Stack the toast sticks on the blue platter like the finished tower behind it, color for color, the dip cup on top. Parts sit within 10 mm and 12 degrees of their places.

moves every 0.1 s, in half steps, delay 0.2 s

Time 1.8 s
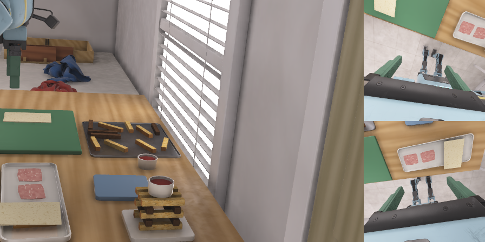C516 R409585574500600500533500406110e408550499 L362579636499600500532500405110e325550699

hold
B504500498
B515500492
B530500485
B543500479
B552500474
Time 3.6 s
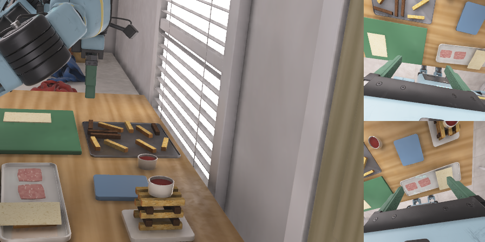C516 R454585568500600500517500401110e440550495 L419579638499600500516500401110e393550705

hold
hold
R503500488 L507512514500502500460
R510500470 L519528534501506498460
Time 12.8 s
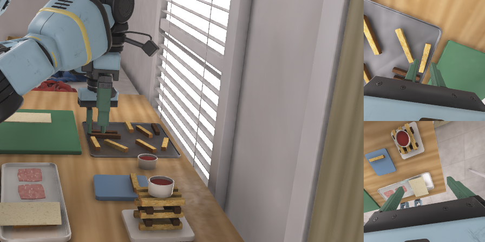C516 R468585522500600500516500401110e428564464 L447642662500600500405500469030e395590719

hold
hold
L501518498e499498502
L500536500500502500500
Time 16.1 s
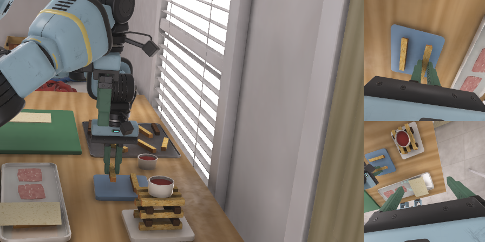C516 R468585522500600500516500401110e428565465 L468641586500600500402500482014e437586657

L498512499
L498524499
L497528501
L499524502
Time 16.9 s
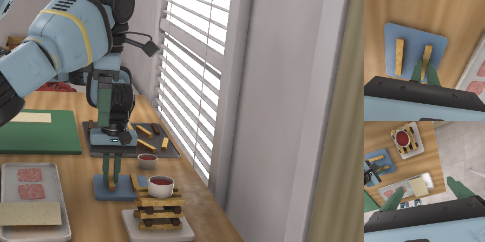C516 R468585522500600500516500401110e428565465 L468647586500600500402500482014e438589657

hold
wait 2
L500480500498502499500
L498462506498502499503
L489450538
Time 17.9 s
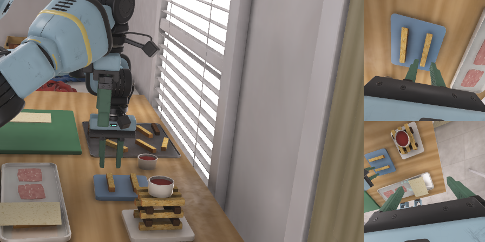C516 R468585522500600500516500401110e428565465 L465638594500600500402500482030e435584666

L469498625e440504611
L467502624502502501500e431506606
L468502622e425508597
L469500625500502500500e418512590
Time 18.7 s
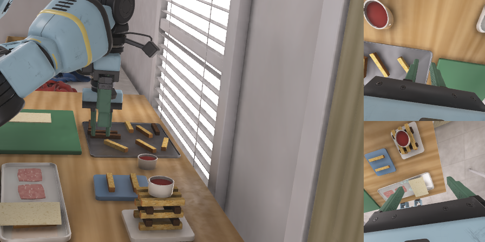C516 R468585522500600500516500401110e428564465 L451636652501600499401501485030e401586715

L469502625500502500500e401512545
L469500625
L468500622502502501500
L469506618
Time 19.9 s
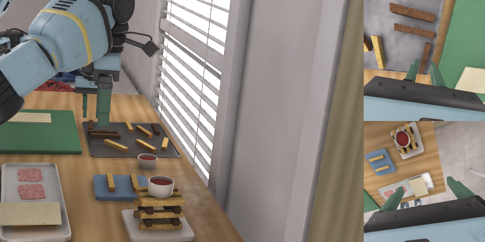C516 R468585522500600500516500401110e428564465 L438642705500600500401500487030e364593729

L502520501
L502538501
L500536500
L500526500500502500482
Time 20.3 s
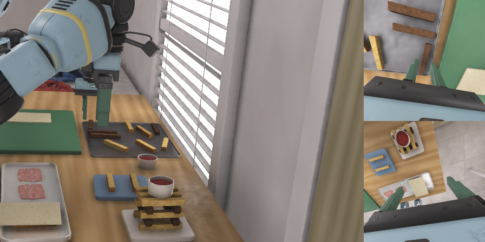C516 R468585522500600500516500401110e428564465 L438646706500600500401500487030e364594729

L500514500
L500504500500500500500
hold
hold
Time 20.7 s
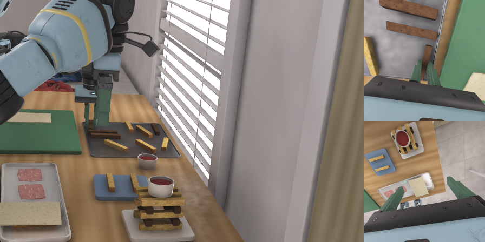C516 R468585522500600500516500401110e428564465 L438650706500600500401500488014e364594729

hold
L501480498
L502458489500496500500
L514448457500484500500e531482496
L527448418500470500500e558474492
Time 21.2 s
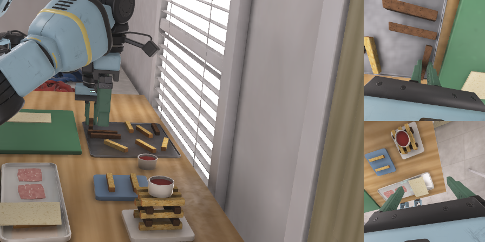C516 R468585522500600500516500401110e428564465 L438645705500600500401500487014e364594729

L537462388500460500500
L540482376502452501500
L542492372500446500500
L542494372497442501500e603480455
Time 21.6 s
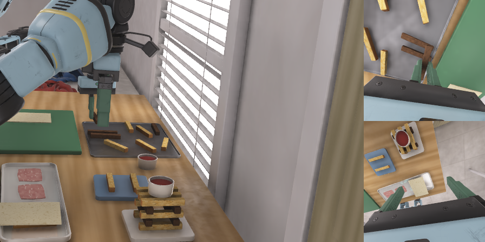C516 R468585522500600500516500401110e428564465 L444637686500600500407501464014e375590727

L542492372497438501500
L542490372500436500500
L542492372500436500500
L542492372498434499500e592480417
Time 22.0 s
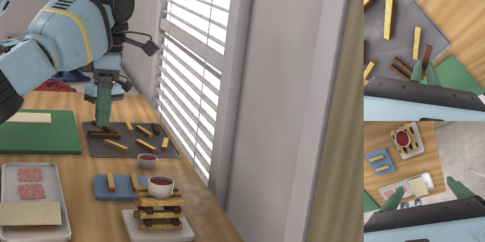C516 R468585522500600500516500401110e428564465 L454635654500600501436500423014e404585713

L542494372498436499500e583478409
L542492372498440499500e577484400
L541490371498444499500e569484390
L540494373498446499500e559486388
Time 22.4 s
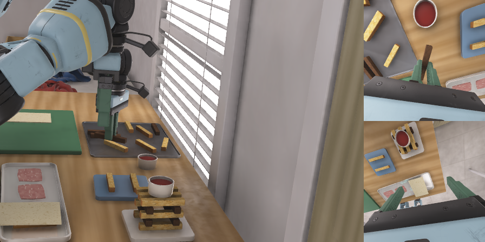C516 R468585522500600500516500401110e428564465 L463634626499600500478500402014e423581692

L542498377498452499500
L537504388500462500500
L526518424501476498500
L512530463499490497500
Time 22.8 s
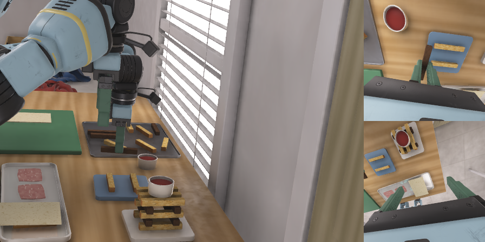C516 R468585522500600500516500401110e428564465 L472633599499600500514500401014e434580667

L505522492
hold
L502500501
hold
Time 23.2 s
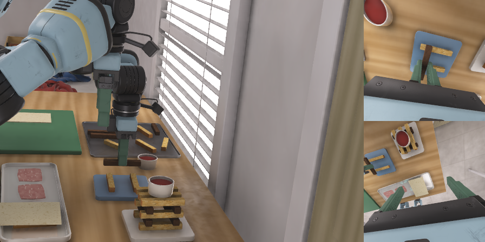C516 R468585522500600500516500401110e428564465 L473637594500600500518500402014e436582662

L500500500
hold
hold
L500514500
L501526498500498500500
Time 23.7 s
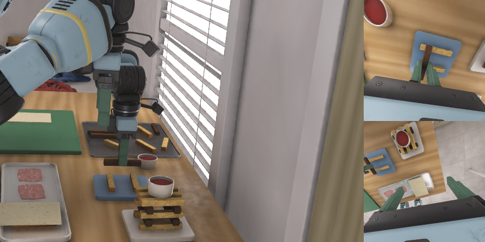C516 R468585522500600500516500401110e428564465 L474637594500600500518500402014e436582662

L501530498
L500524500
L500516500
L500508500500500500513
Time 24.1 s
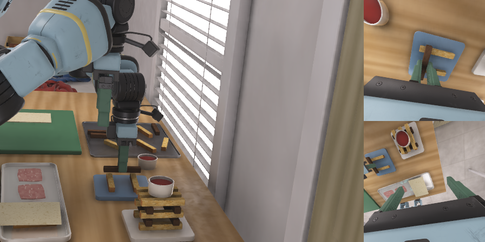C516 R468585522500600500516500401110e428564465 L474642594500600500519500402014e436585662

L500504500
hold
hold
hold
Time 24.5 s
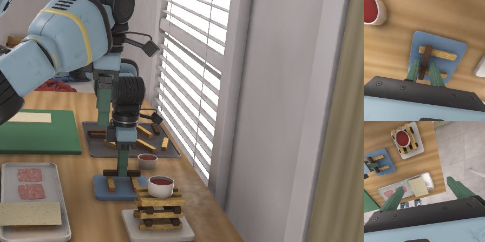C516 R468585522500600500516500401110e428564465 L474644594500600500519500402027e436586662

hold
L499480502500502500500e499482497
L499460509
L489450543
L479454584
L472472613e462486602
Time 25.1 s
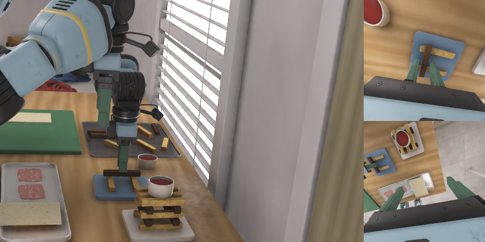C516 R468585522500600500516500401110e428564465 L473639596500600500518500402027e435582666

L467494624501502503500e452496610
L468506627e442502608
L466506629
L466506626
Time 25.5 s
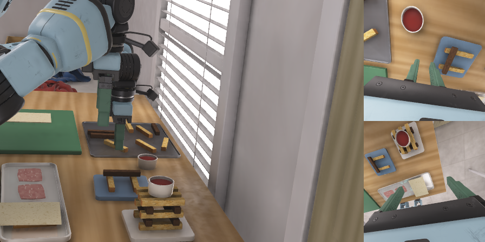C516 R468585522500600500516500401110e428564464 L467634621500600500517500401027e424580690

L468502627
L468506627500502500500e417512580
L466506629e409508574
L468504627
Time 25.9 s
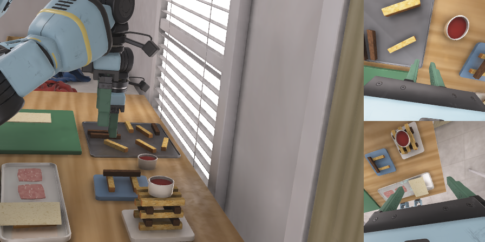C516 R468585522500600500516500401110e428564465 L461635645499600500517500401027e412583705

L468506627
L468510622
L471516610
L481526573
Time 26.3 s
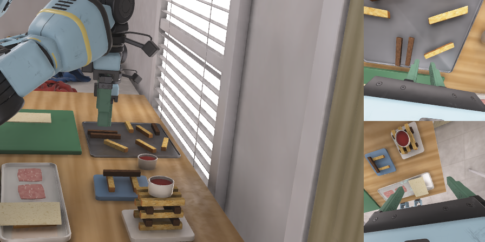C516 R468585522500600500516500401110e428564465 L453636677500600500516500401027e387587723

L492530535e477504509
L498520511
L501506503
hold
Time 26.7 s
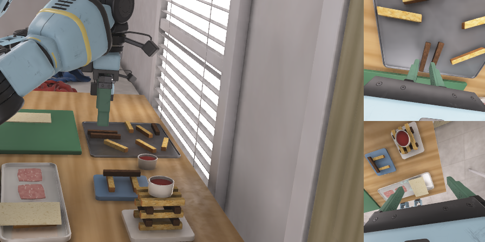C516 R468585522500600500516500401110e428564465 L449642691499600500516500401027e380589725

hold
hold
L502520497500502500500
L502538497501504498500
L501538498
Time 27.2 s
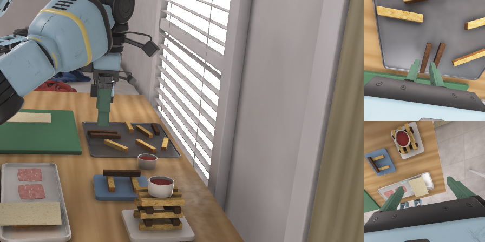C516 R468585522500600500516500401110e428564465 L450642691500600500516500401027e380589725

L502526501500500500485
L500512500
L500504500
hold
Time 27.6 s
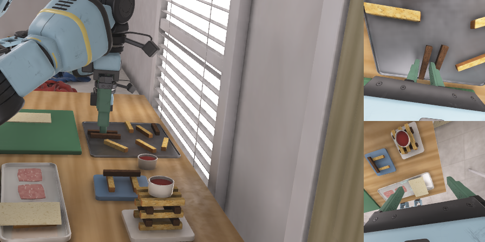C516 R468585522500600500516500401110e428564465 L450649691500600500514500401018e381591725

hold
hold
L500484500
L500464493500498500500
L508448458
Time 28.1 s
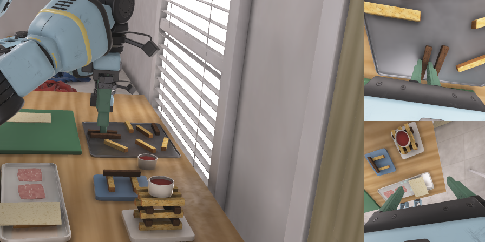C516 R468585522500600500516500401110e428564465 L450648690500600500515500401014e381591725

L520446418
L529462390500500500500e577474466
L532484378e586476456
L532492373e591482445
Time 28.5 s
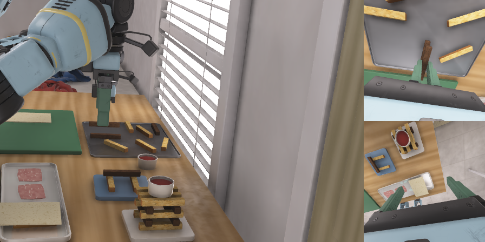C516 R468585522500600500516500401110e428564465 L453639678500600500516500401014e387588723

L532492370498498499500e590484435
L531492372e587488428
L532492370e585488417
L531494372e581488409
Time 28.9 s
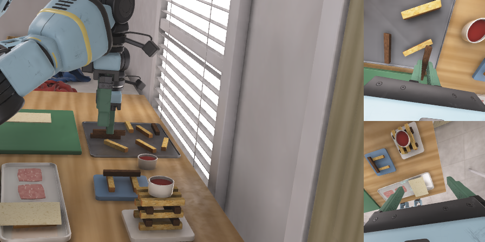C516 R468585522500600500516500401110e428564465 L459636650500600500517500401014e406584711

L532492373500498500500e573490402
L532494370e566492395
L531494372e556490388
L531492372e548490383
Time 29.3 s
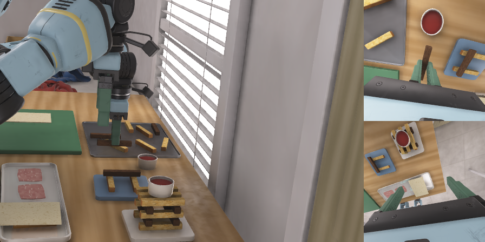C516 R468585522500600500516500401110e428564465 L467635618500600501518501402014e427581685

L532492373498500499500e539500382
L531498375498498499500e529504378
L528508387e519506383
L519520424
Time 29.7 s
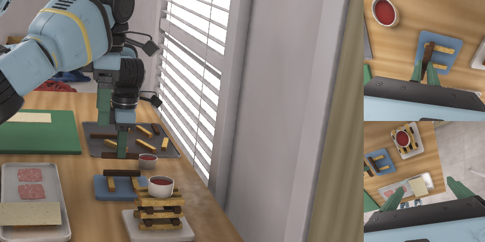C516 R468585522500600500516500401110e428564465 L473633594500600500518500402014e435580665

L511528464
L505520492
hold
hold
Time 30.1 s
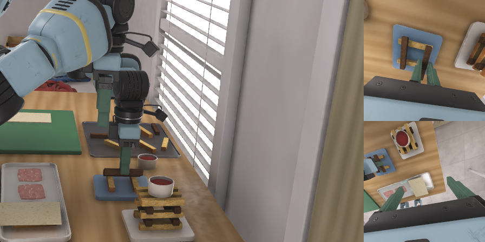C516 R468585522500600500516500401110e428564465 L476638579500600500519500402014e437583646

hold
hold
hold
L502510501
L502520501
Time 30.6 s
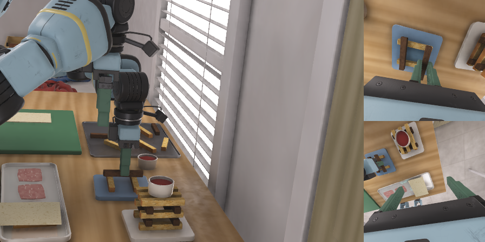C516 R468585522500600500516500401110e428564465 L476638579500600500519500402014e437583647

L502526501
L502522501
L502516501
L500510500500502500513
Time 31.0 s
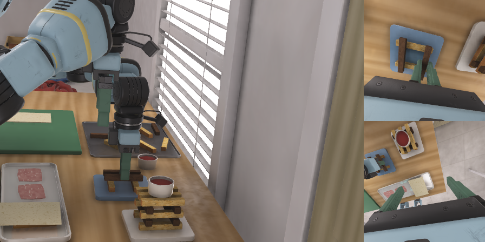C516 R468585522500600500516500401110e428564465 L477642579500600500519500402014e438585647

hold
hold
hold
hold
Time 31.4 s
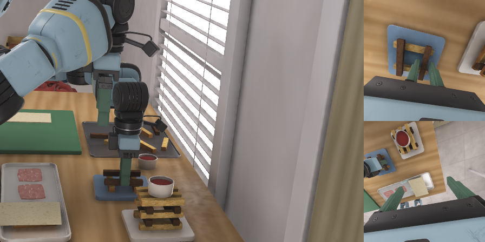C516 R468585522500600500516500401110e428564465 L477644580500600500518500402027e438586647

hold
L500482500500498500500
L498462506499500502503
L492452542500510500500e494468542
L486454584500522500500e490468582
L483472613500532500500e483484611
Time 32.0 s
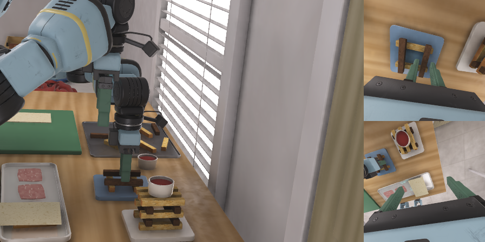C516 R468585522500600500516500401110e428564464 L476639581500600500517500401030e437582651

L479496624500540500500e473502618
L479504627500544500500e466506619
L478506629502548501500e456510612
L478506629502548501500e451510604
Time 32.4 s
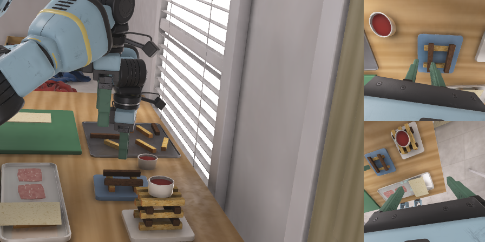C516 R468585522500600500516500401110e428564465 L472634606501600499491500400030e432581676

L478506629502548501500e440510599
L478506629502546501500
L479506627502544501500
L480514623501538503500
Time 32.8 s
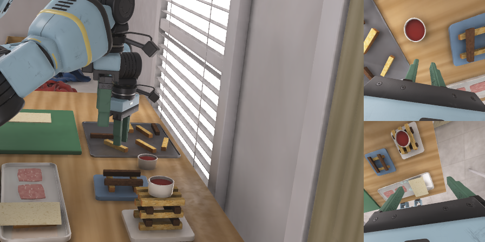C516 R468585522500600500516500401110e428564465 L468635630500600500460500408030e423583693

L482518612500530500500e436516561
L487526575500518500500e456512538
L494530534502508501500e479510517
L501520510
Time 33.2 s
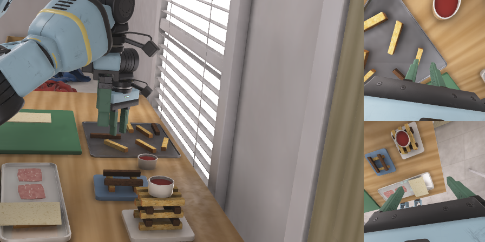C516 R468585522500600500516500401110e428565465 L464638657500600500436500423030e408587710

hold
hold
hold
hold
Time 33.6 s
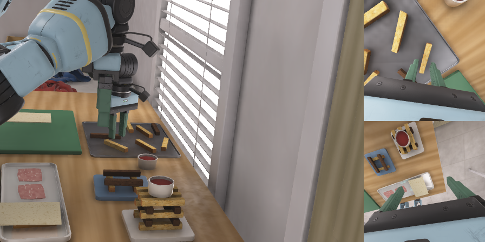C516 R468585522500600500516500401110e428564464 L463642662499600500433500426030e405588712

hold
L499520497498502499500
L498536496499504497500
L498536499
L500526500500500500482
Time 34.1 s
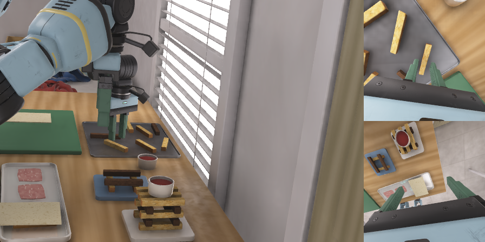C516 R468585522500600500516500401110e428564464 L463646661500600500432500426030e405590713

L500514500
hold
hold
hold
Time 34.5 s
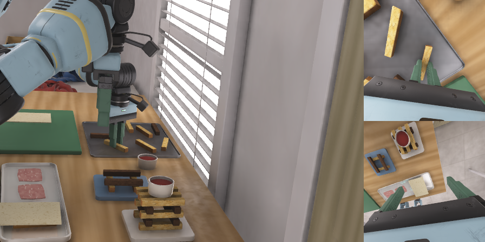C516 R468585522500600500516500401110e428564465 L463650661500600500432500426014e405592713

hold
L499484502
L499464497500502500500
L507442471500508500500
L516434439500516500500
L525448411502522501500e561468442
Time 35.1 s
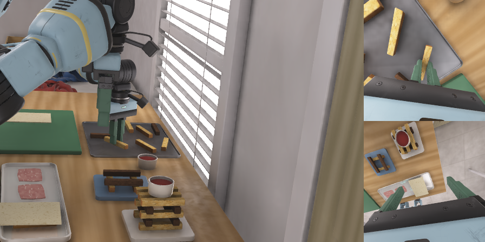C516 R468585522500600500516500401110e428564465 L463644661500600500431500427014e406589711

L530468391502528501500e569472428
L531482382500532500500e572486415
L533484380498532499500e564488413
L533490380499534502500e561490403
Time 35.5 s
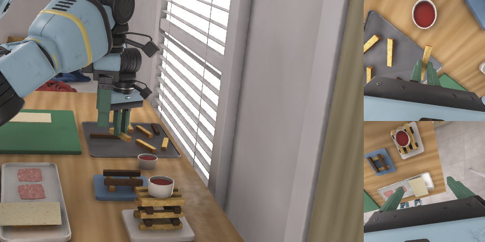C516 R468585522500600500516500401110e428564465 L469634640500600501419500441014e420583696

L531488382500534500500
L533486380500532500500
L531486382498530499500
L530494388498526499500e529496390
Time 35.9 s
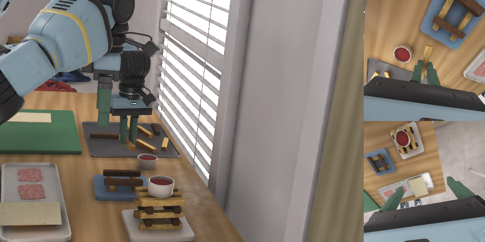C516 R468585522500600500516500401110e428564465 L476631614499600500407500464014e433582673

L528504399500522500500e519500393
L519516434501512498500e510508430
L509526468499504497500e504514472
L504520493e501506496
